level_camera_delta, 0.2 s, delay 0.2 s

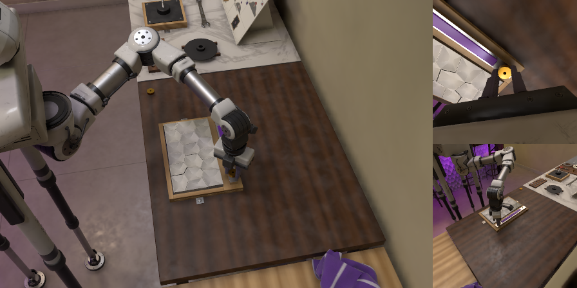R 54 1099 759, 0 100 0, 89 0 -46, 25. Base. Camera 1154, 0 78 62, 100 0 0

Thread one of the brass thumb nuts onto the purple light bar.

R501503500499613499476 B500500500
